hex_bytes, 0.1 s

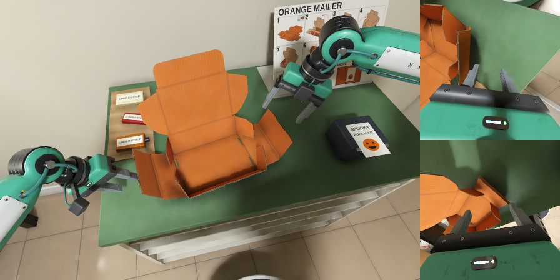R 196 449 399, -28 96 -3, 91 25 -33, 90. L -231 551 237, 49 85 20, -79 53 -32, 50. Base. Camera 612, -1 83 56, 100 1 0

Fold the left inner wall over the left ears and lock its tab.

7927B481D79A83EA161D98018047FE8008008008A9800800800
